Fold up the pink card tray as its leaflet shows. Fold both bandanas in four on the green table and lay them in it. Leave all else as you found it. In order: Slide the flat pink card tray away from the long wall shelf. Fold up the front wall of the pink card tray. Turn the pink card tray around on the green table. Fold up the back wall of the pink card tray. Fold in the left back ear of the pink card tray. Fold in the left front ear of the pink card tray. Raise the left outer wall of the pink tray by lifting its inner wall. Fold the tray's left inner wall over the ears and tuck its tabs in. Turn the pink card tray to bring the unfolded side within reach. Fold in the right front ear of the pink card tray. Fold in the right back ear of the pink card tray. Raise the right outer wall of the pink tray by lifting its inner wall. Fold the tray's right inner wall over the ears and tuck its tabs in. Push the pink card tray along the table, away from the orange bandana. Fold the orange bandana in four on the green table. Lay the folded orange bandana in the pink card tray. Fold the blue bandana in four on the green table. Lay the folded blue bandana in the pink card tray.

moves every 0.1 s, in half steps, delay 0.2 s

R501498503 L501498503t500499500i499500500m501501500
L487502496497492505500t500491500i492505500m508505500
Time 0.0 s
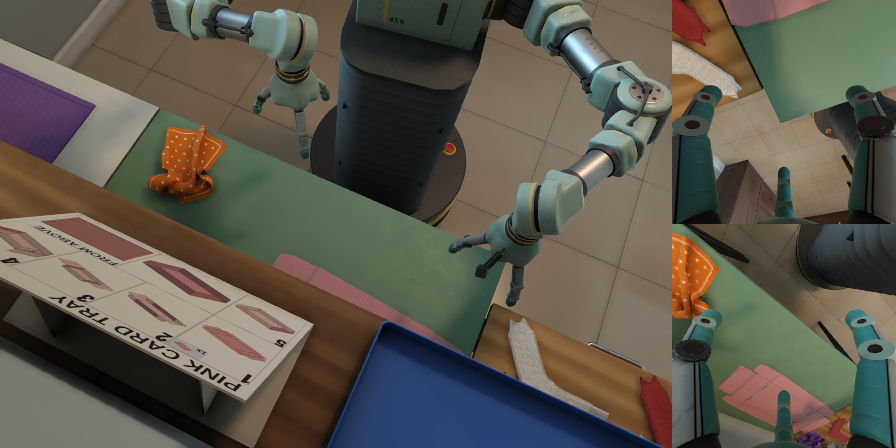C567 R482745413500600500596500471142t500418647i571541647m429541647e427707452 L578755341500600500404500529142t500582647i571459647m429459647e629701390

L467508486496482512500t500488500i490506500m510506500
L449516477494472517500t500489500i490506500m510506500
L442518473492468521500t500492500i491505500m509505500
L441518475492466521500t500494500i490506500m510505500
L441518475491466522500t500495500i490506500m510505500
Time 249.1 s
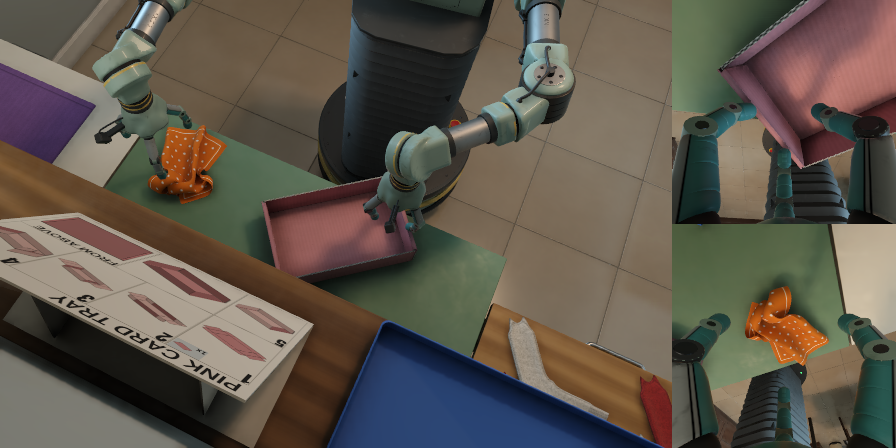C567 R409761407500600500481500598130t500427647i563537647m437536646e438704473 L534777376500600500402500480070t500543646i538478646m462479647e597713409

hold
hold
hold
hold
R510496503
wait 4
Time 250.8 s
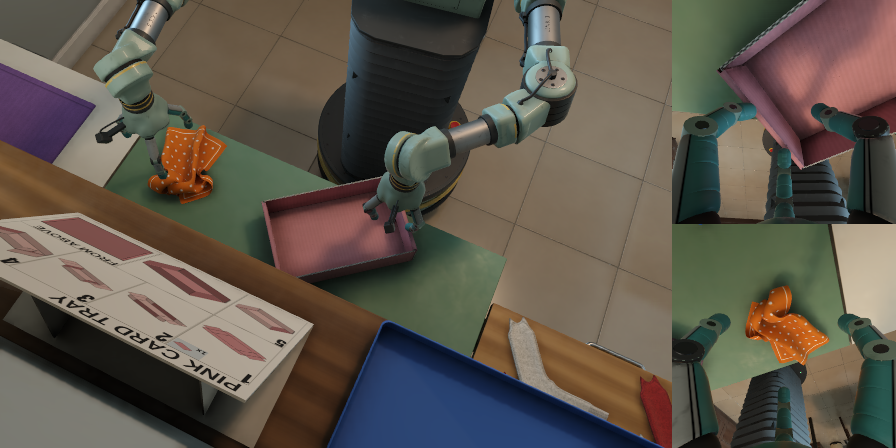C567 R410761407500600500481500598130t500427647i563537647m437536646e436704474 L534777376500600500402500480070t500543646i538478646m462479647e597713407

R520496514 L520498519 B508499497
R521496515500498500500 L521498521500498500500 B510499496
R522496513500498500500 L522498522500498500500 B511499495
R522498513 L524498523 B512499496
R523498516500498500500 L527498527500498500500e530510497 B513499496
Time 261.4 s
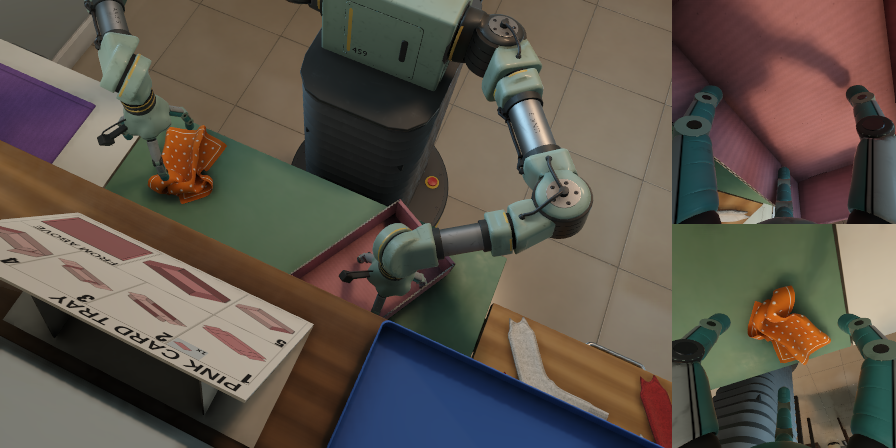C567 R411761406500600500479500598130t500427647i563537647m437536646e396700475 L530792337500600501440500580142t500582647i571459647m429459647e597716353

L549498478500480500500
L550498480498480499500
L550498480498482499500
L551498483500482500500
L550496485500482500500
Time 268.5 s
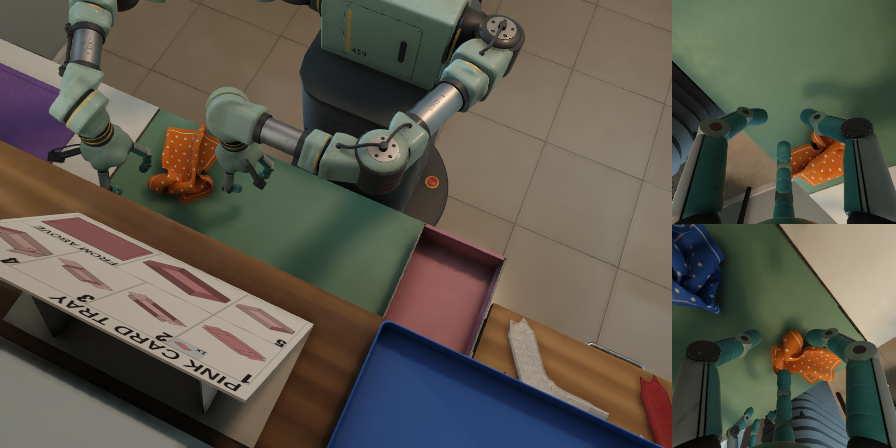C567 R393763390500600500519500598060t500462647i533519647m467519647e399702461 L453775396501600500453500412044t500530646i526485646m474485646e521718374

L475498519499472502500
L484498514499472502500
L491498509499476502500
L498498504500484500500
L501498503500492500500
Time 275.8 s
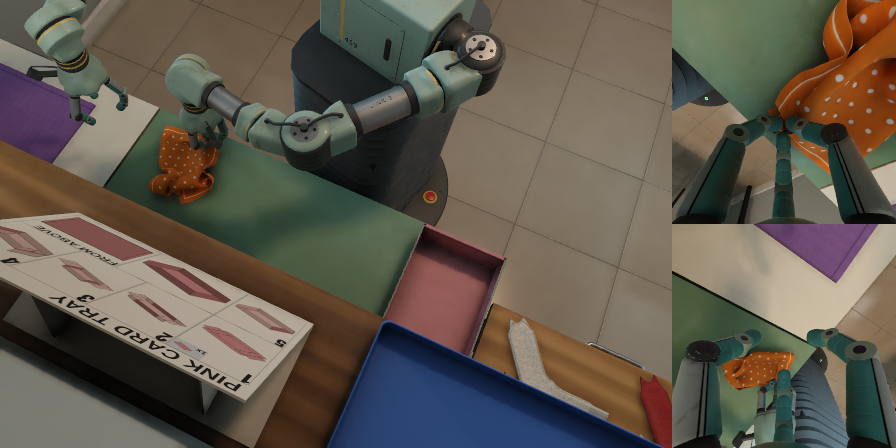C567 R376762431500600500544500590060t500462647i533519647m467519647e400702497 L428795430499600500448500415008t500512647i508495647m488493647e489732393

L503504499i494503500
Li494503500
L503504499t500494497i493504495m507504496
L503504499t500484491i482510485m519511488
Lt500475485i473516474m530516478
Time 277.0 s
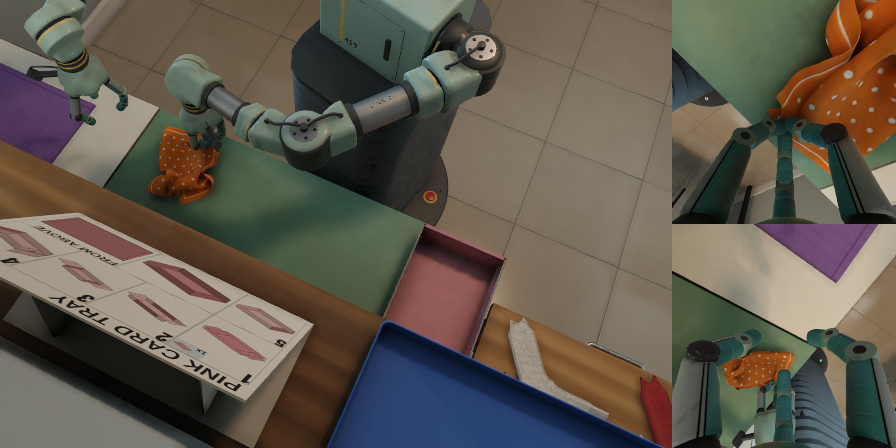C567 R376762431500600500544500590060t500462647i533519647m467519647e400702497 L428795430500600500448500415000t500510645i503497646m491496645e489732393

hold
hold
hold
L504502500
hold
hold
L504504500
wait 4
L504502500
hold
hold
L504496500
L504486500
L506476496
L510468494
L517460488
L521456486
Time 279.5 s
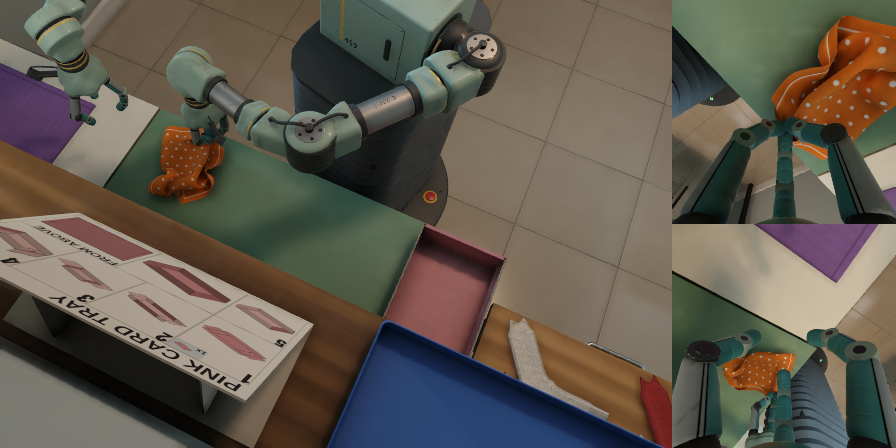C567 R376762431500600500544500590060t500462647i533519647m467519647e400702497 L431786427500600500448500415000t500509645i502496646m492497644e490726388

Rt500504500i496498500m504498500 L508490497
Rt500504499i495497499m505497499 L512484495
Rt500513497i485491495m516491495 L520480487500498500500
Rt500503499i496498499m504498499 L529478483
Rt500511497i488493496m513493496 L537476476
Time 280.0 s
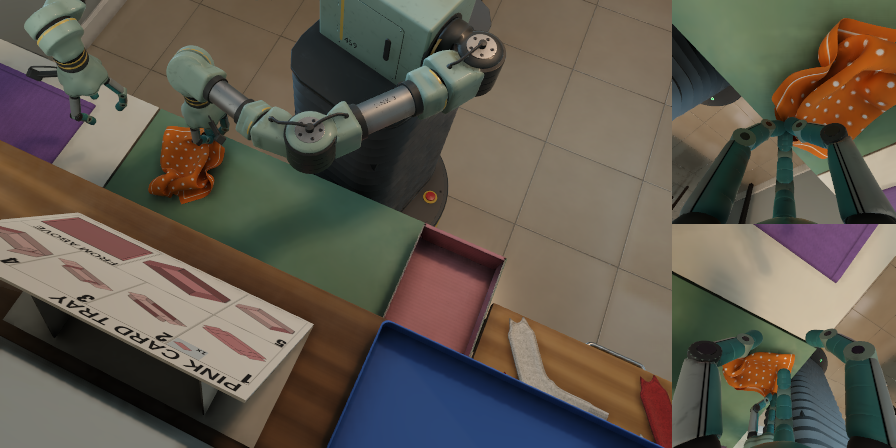C567 R376763431500600500544500590054t500465647i530518647m470518647e400702497 L432785427500600500448500415000t500509645i502496646m492497644e491726388

Rt500496502i506503503m494504503 L545476473500498500500
R507496499t500496502m494503502 L552476468
R513496497 L558476464
R522498496 L563476460500498500500
R530498495 L566478457
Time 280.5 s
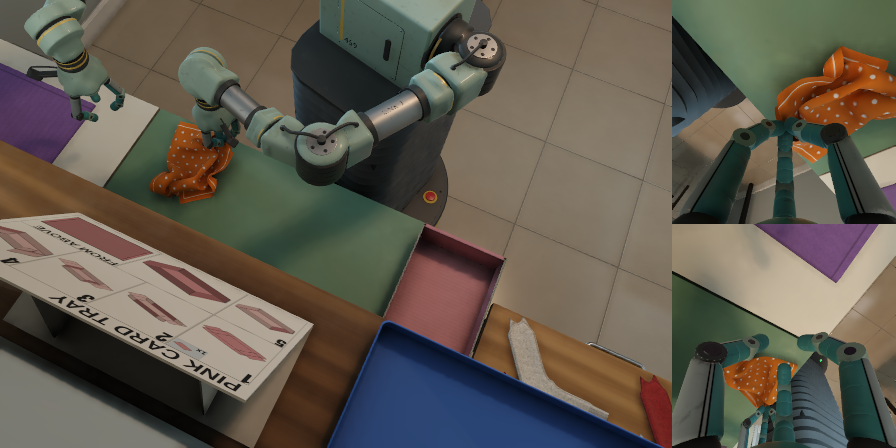C567 R376762431500600500544500590042t500470646i525514646m476514646e400702497 L440780422500600500449500414000t500509645i502496646m492497644e496723379

R538498492 L570478454500498500500
R544500488500502500500 L575478453
R551500488 L579480450499498497500e559496445
R556500486 L579482450e564502445
R562500484 L577482449500498500500e566498448
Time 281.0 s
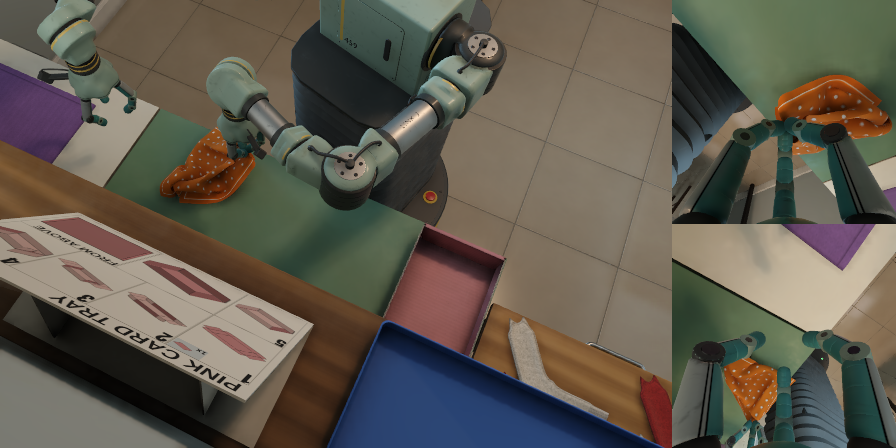C567 R382763429500600500544500590049t500467647i528516647m472516646e400702498 L455776412499600500450500413000t500509645i502496646m492497644e508720366

R564500483 L577484449500498500500e573494447
R569502483 L579486450e572494454
R569500483 L578488452501498498500
R567500482 L575490453
R566500484 L570492454500498500500
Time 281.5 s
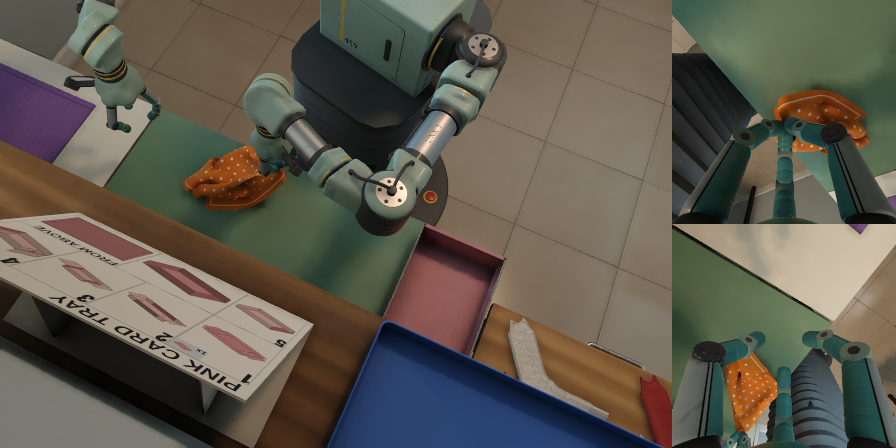C567 R396764426499600500544500590049t500467647i528516647m472516646e400702496 L472772400500600500451500413000t500509645i502496646m492497644e524719353

R564500483 L566494457498498499500
R562500484498502499500 L562496462
R556502486 L555500465
R551500488 L549502469500498500500
R544500488 L542504474
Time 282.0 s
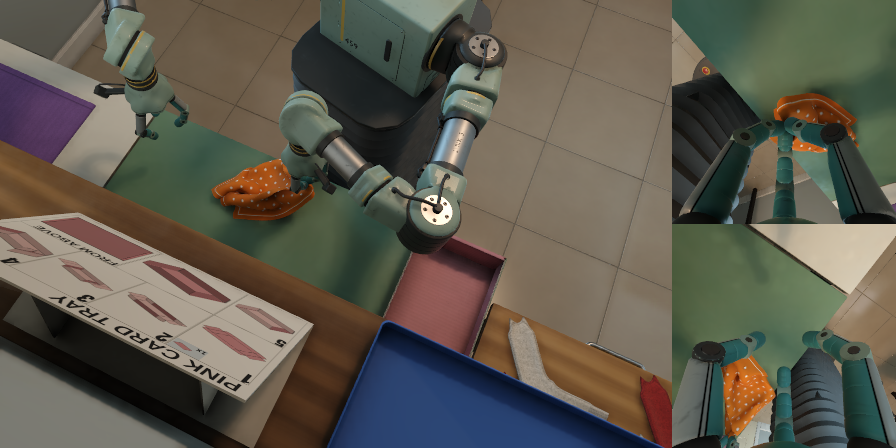C567 R410764422499600500545500589049t500467647i528516647m472516646e401702492 L488771390500600500453500412000t500509645i502496646m492497644e541719346

R536500491 L536506478500498500500
R528498494 L526508484
R518498496 L518508491500498500500
R509498500
L504502500
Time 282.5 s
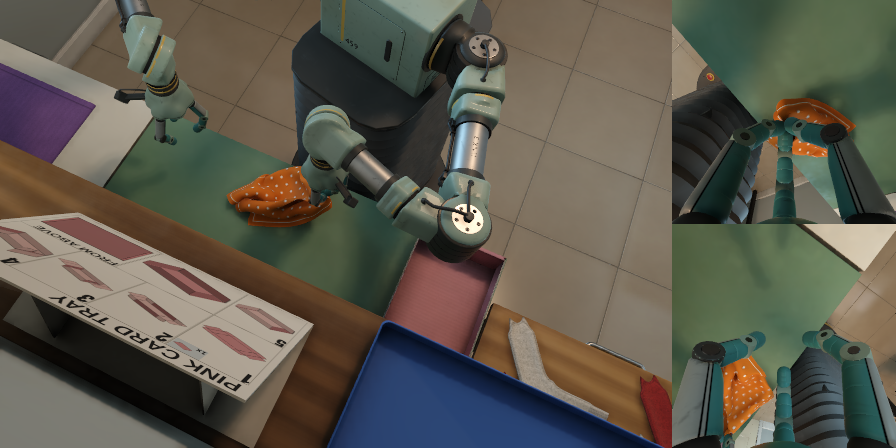C567 R420765419500600500545501589049t500467647i528516647m472516646e401702487 L497773384500600500454500411000t500509645i502496646m492497644e553720342

hold
hold
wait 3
L499498502
hold
hold
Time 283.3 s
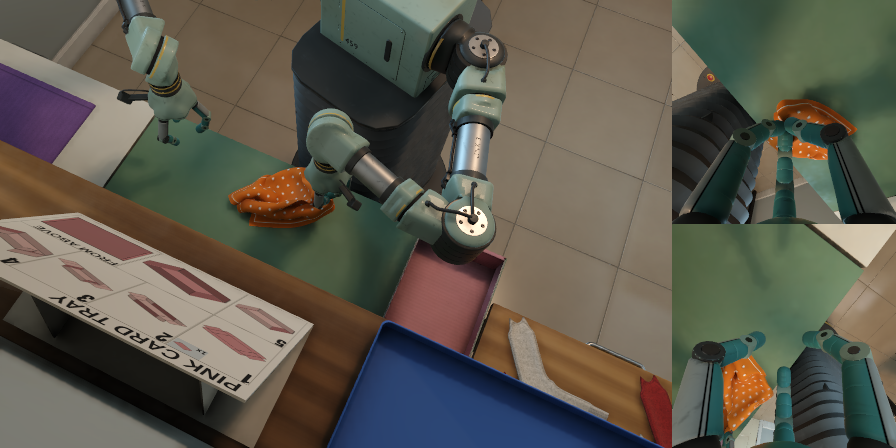C567 R420765419500600500545500589049t500467647i528516647m472516646e401702487 L498774383500600500454500411000t500509645i502496646m492497644e554720342

hold
R502498501496500491500 L502494501
R502496501493500483500 L502490501
R503496499489500477500 L500482500
R506494496488500476500 L500474500
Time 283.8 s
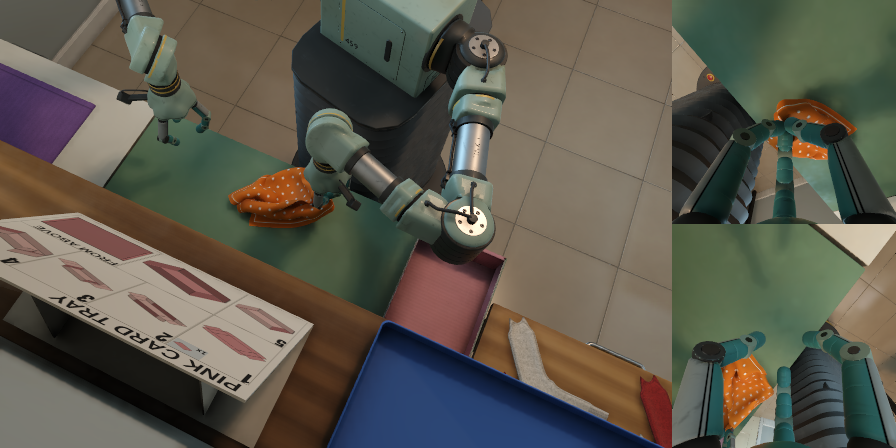C567 R421765419503600498545500589049t500467647i528516647m472516646e401703487 L498773383500600500454500411000t500509645i502496646m492497644e554720342

R512496495488500476500 L501466498
R513494491488500476500 L502460496
R517494488488500476500 L501452494
R518494487486500475500 L501446494
R521492486486502475500 L499442493
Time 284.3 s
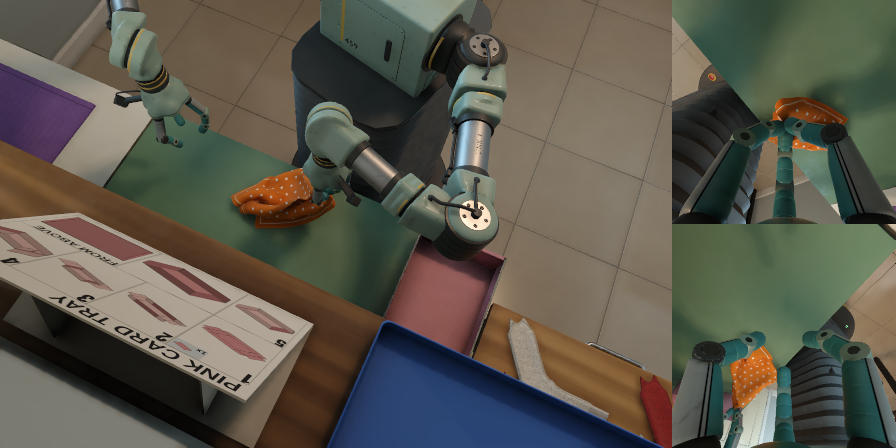C567 R423764417522597489545500589049t500467647i528516647m472516646e399709493 L497767383500600500454500411000t500509645i502496646m492497644e554716342

R521492486488502476500 L502438492
R523492485488500476500 L500434491
R523492485488500476500 L500432491
R524492483488500476500 L500430491
R524492483488500476500 L500428491
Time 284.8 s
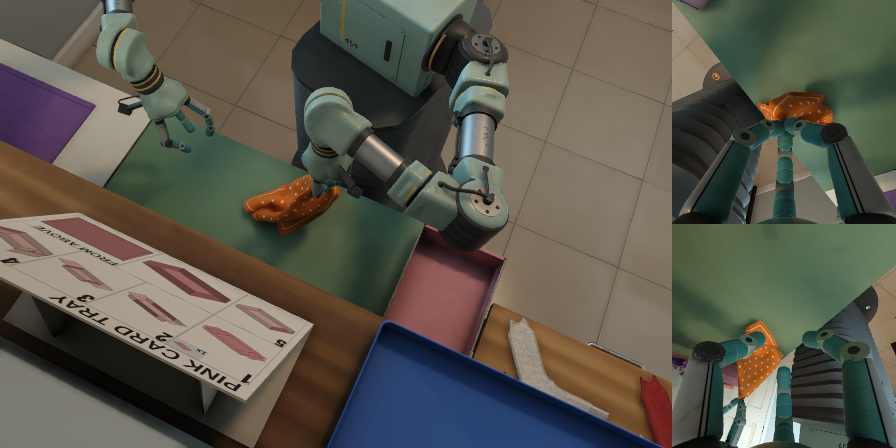C567 R428763413540589480545500589049t500467647i528516647m472516646e398715495 L497754381500600500454500411000t500509645i502496646m492497644e555707343

R527492482488500476500 L500426491
R527492482486500475500 L500426491
R527492482486500475500 L499428493
R524492483488500476500 L499430493
R523492485488500476500 L502432492
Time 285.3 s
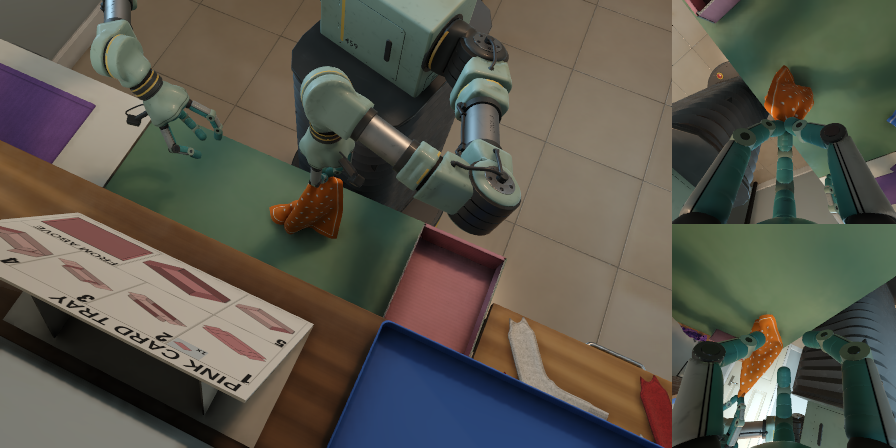C567 R433761409556578472545500589049t500467647i528516647m472516646e398722496 L497737378500600500454500411000t500509645i502496646m492497644e557696346

R523492485488500476500 L502434492500498500500
R523494485488500476500 L502438492
R521494486488500476500 L501444494
R520494487488500476500 L501448494
R517496488486500475500 L500454496
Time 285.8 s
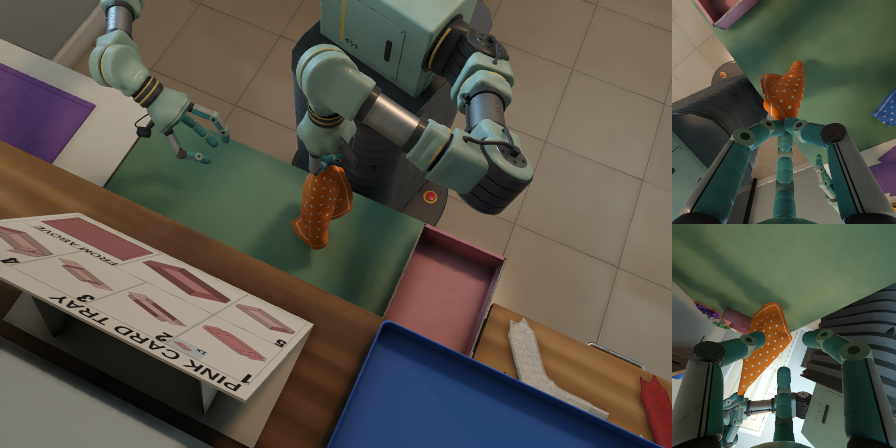C567 R439760405570562465545499589049t500467647i528516647m472516646e398729496 L496723376500600500455500411000t500509645i502496646m492497644e558685350

R513496491486502475500 L502460496
R510498494488502476500 L501468498
R508498497488500476500 L501476498
R508498497488500479500 L501484498
R505500498492500485500e504522500 L503492499
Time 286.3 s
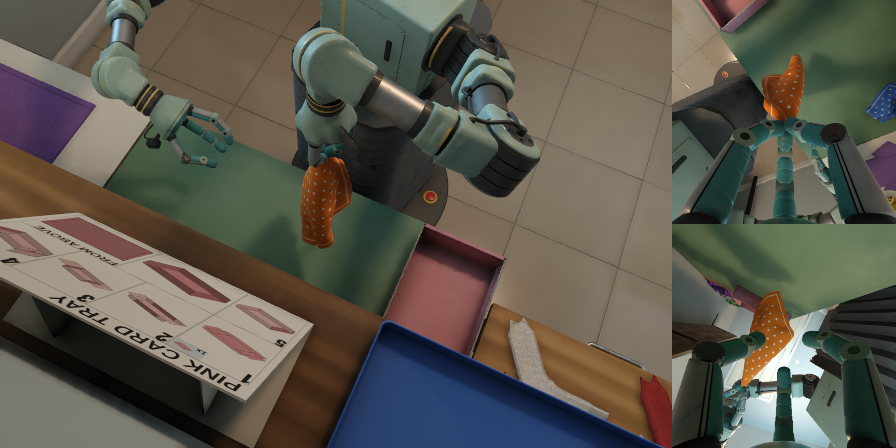C567 R442759402580544459546499589049t500467647i528516647m472516646e398738496 L496714375500600500455500411000t500509645i502496646m492497644e559679354

hold
hold
hold
hold
hold
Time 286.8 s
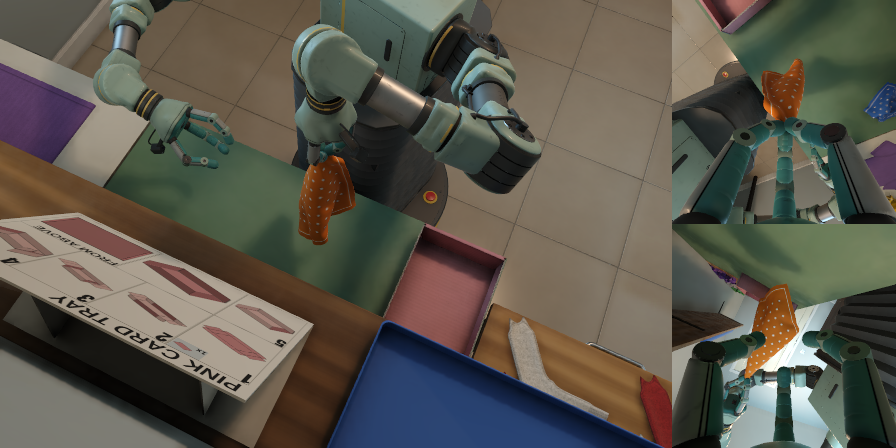C567 R442759402584535458545499589049t500467647i528516647m472516646e399742497 L496712375500600500455500411000t500509645i502496646m492497644e559677355

hold
hold
hold
hold
hold
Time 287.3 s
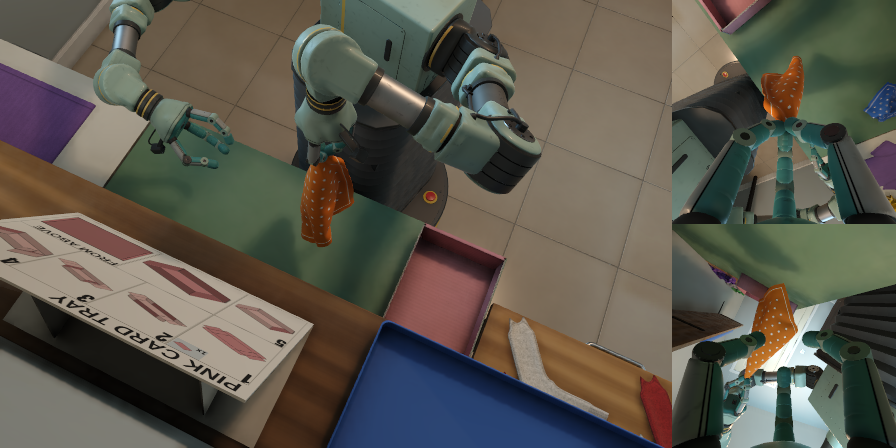C567 R442759402584535458545499589049t500467647i528516647m472516646e399742497 L496712375500600500455500411000t500509645i502496646m492497644e559677355

hold
hold
hold
hold
hold
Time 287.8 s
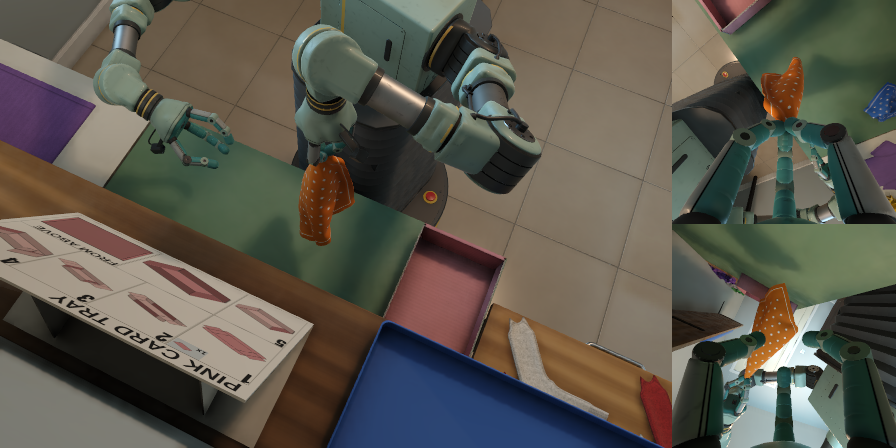C567 R442759402584535458545499589049t500467647i528516647m472516646e399742497 L496712375500600500455500411000t500509645i502496646m492497644e559677355

hold
hold
hold
hold
hold
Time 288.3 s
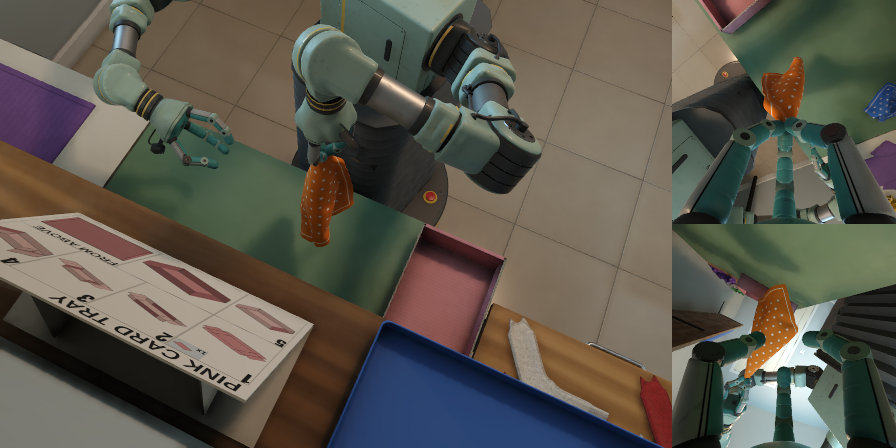C567 R442759402584535458545499589049t500467647i528516647m472516646e399742497 L496712375500600500455500411000t500509645i502496646m492497644e559677355

hold
hold
hold
hold
hold
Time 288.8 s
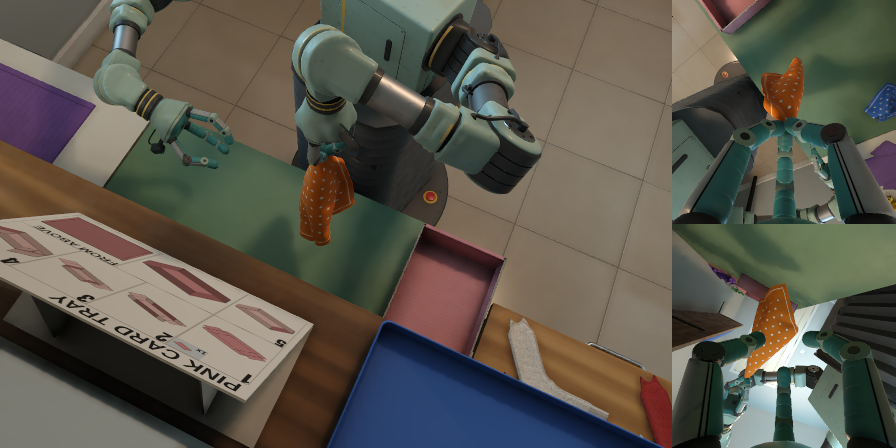C567 R442759402584535458545499589049t500467647i528516647m472516646e399742497 L496712375500600500455500411000t500509645i502496646m492497644e559677355

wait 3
R504496502498500499500 L502498501500494500500
R504496500 L502498501498486499500
R506498501498502499500 L502498501498478499500
R509498500 L504496502500474500500
R511498501 L504496502500472500500
R512496499 L504498502500470500500
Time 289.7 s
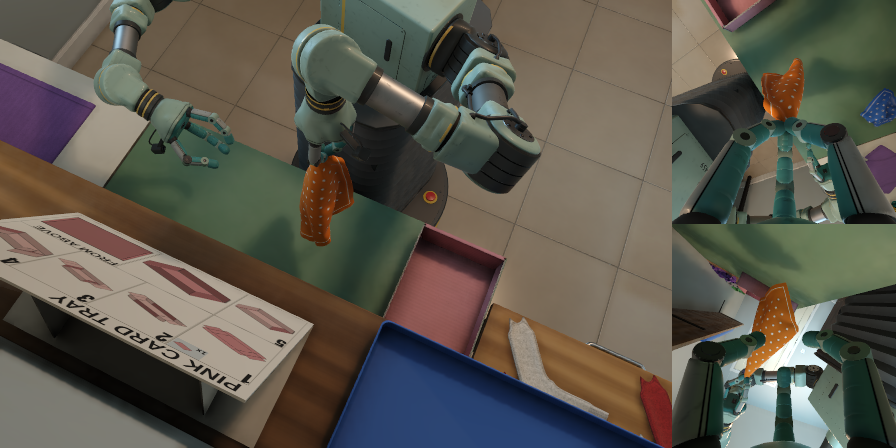C567 R443759402584534457546500589049t500467647i528516647m472516646e399742497 L496712375500600499462499408000t500509645i502496646m492497644e559677355

R513498500498502499500 L502498501500468500500
R514498498 L502498501500466500500
R516498499 L502498501500464500500
R519496498500502500500 L504498502500462500500
R521496499 L504498502500462500500e492514494
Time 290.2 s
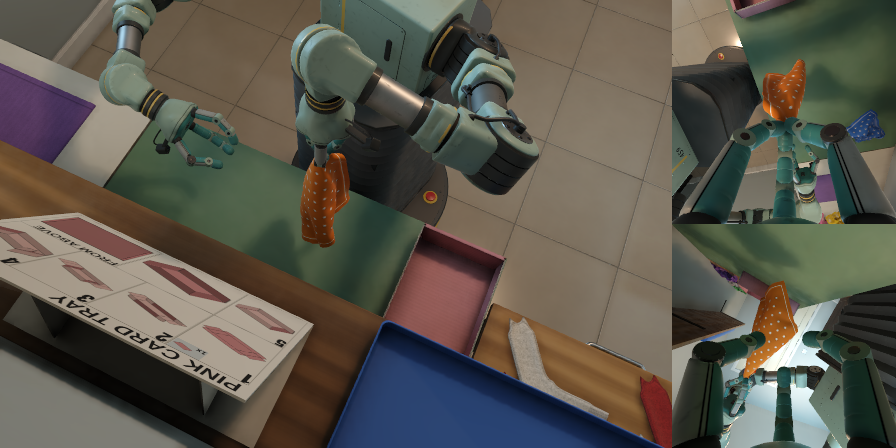C567 R445759402583533456547500588049t500467647i528516647m472516646e399743498 L496712375501600500485500401000t500509645i502496646m492497644e558678354

R521496499499502497500 L504498502500460500500
R519498498 L502498501500458500500
R521498497 L502498501500458500500
R521498497498502499500 L502498501500456500500
R523498498 L504498502500456500500
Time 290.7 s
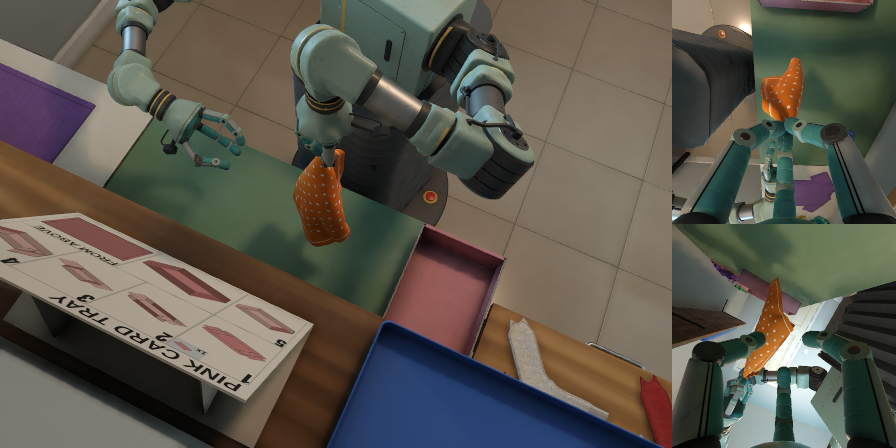C567 R449759401583532455548500588049t500467647i528516647m472516646e399744498 L496712375501600500516500401000t500509645i501496646m492497644e557680354

R523498498 L504498502500456500500
R523496498500502500500 L502498501499456502500
R524496496 L502498501499454502500
R524496496498502499500 L502498501500454500500e500500500
R523498498 L504498502500454500500
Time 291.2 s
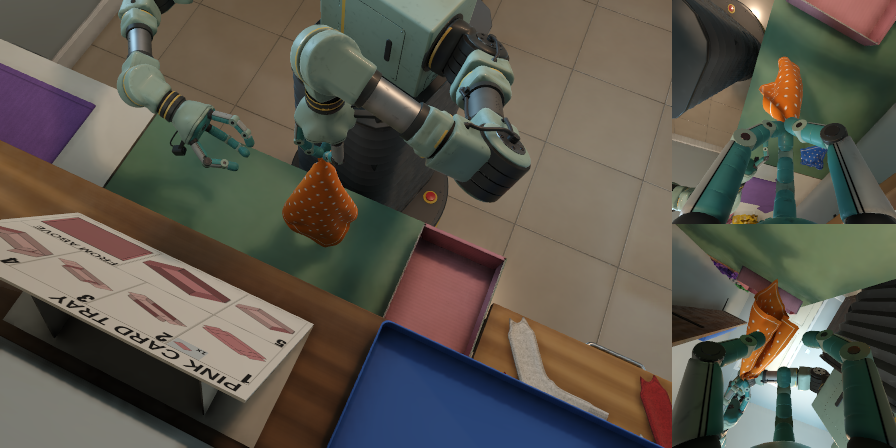C567 R454759400583531454549500587049t500467647i528516647m472516646e400745498 L496712375501600500549500413000t500509645i501496646m491498644e556681353

R523498498 L504498502500456500500
R523498498501502498500 L504498502500456500500
R523498498 L502498501500456500500
R523498498499502497500 L502498501500458500500e500500500
R521498499 L502498501500458500500
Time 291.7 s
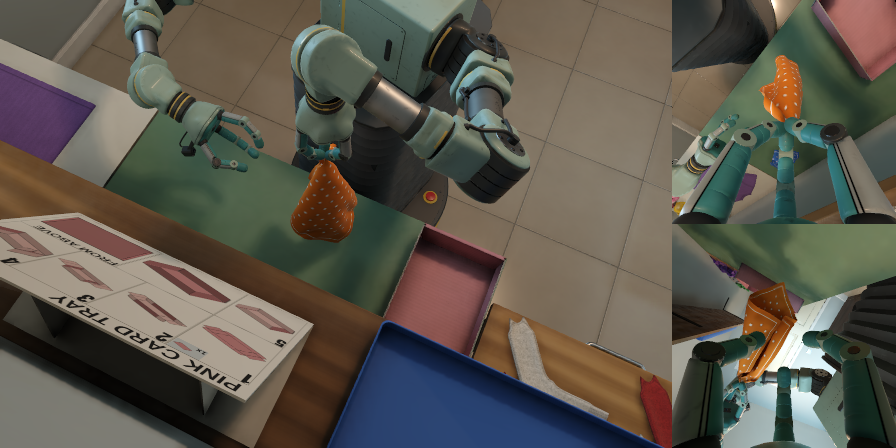C567 R458759400583530452550500587049t500467647i528516647m472516646e400746497 L496712375501600500577499436000t500509645i501496646m491498644e556681353

R521496499 L504496502499460502500e504496502
R519496498 L502498501499460502500
R519498498498502499500 L502498501500462500500
R516498499 L502498501502464501500
R513498500 L502498501502466501500
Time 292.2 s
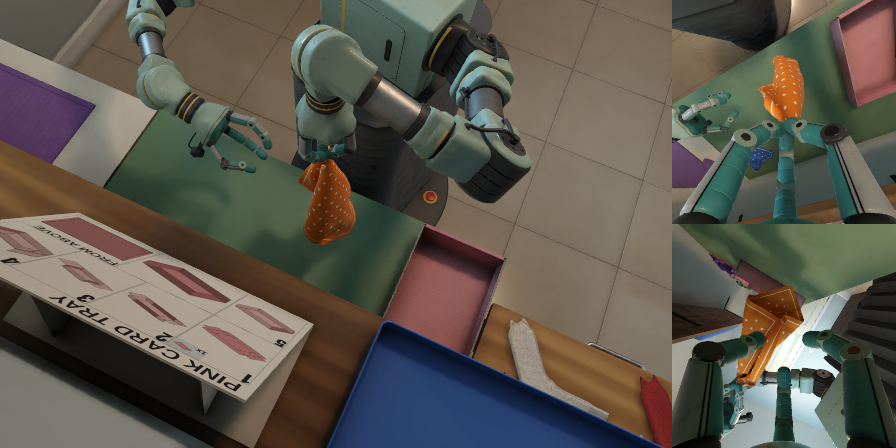C567 R463758399582529451551500586049t500467647i528516647m472516646e400747496 L496712375500600500593500464000t500509645i500496646m491498644e556681353

R512498499500502500500 L504498502500468500500
R512498499 L504498502500470500500
R511498501498502499500 L504498502500472500500
R506498501498502499500 L502498501500476500500
R504498500 L502498501500480500500
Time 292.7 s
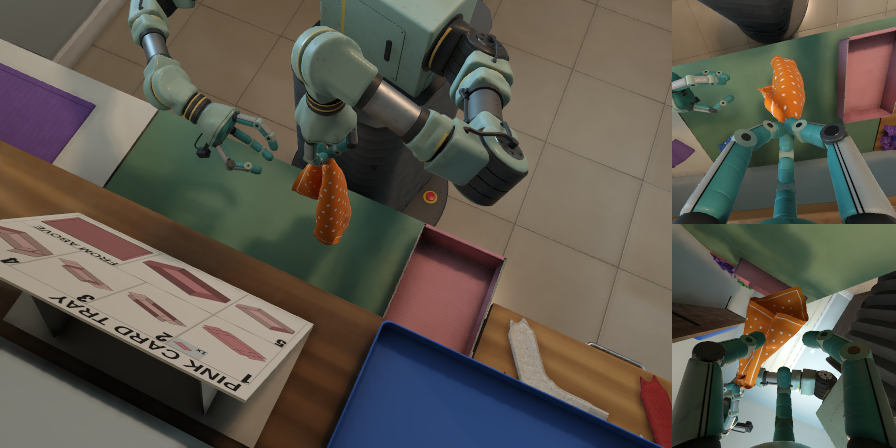C567 R465759398582528450552500585049t500467647i528516647m472516646e400747496 L496712375500600501600500491000t500509645i500496645m490499644e556682352

L501498503500486500500
hold
hold
hold
hold
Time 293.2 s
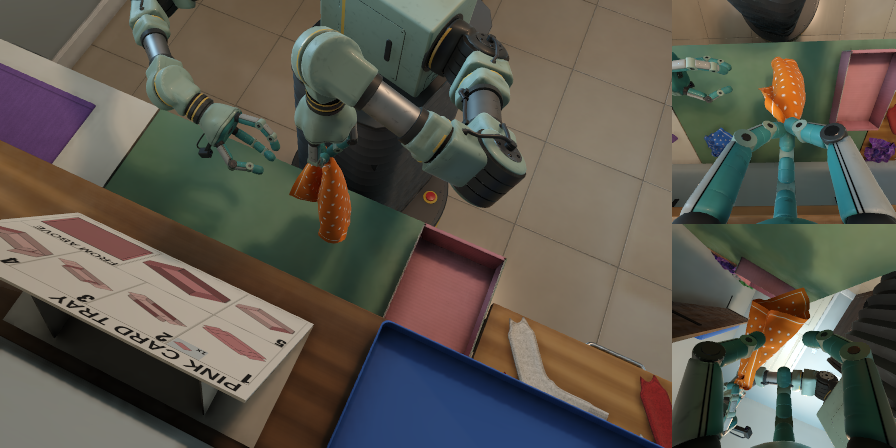C567 R466759398582528449553500585049t500467647i528516647m472516646e400748496 L496712375500600501600500505000t500509645i500496645m490499644e555683352

hold
hold
hold
hold
hold
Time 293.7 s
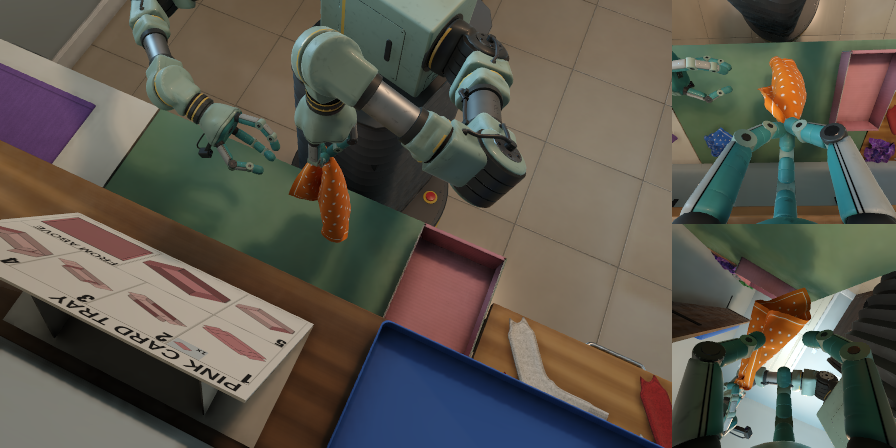C567 R466759398582528449553500585049t500467647i528516647m472516646e400748496 L496712375500600501600500505000t500509645i500496645m490499644e555683352

hold
hold
hold
hold
hold
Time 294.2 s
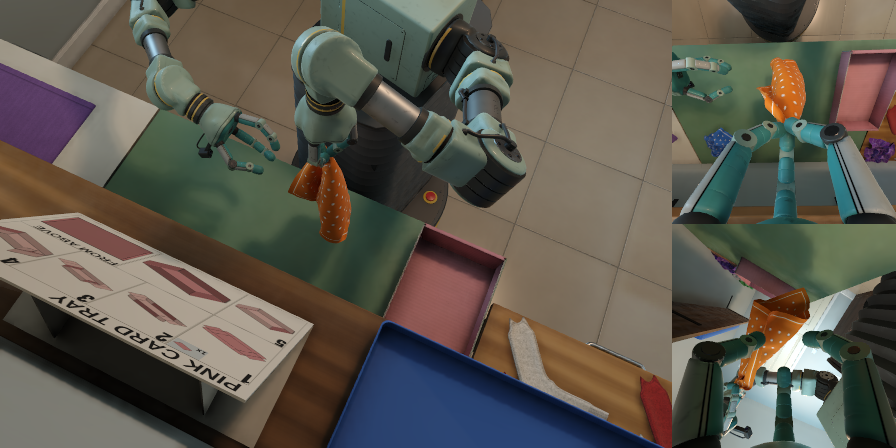C567 R466759398582528449553500585049t500467647i528516647m472516646e400748496 L496712375500600501600500505000t500509645i500496645m490499644e555683352

hold
hold
hold
hold
hold
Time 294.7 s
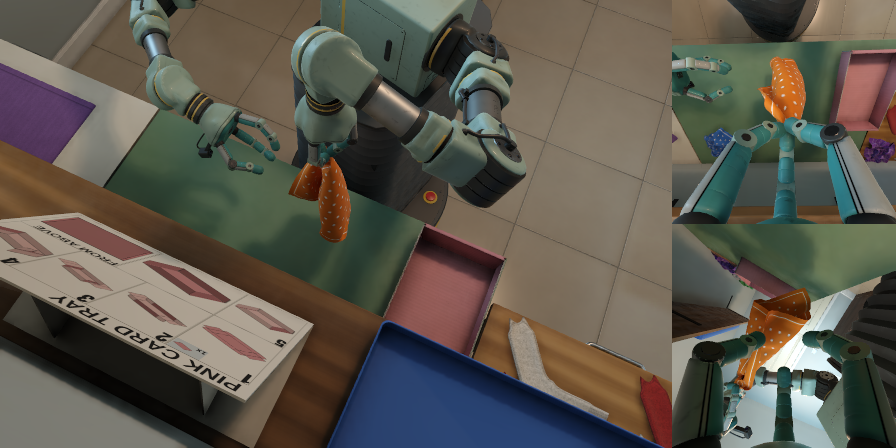C567 R466759398582528449553500585049t500467647i528516647m472516646e400748496 L496712375500600501600500505000t500509645i500496645m490499644e555683352

hold
hold
hold
hold
hold
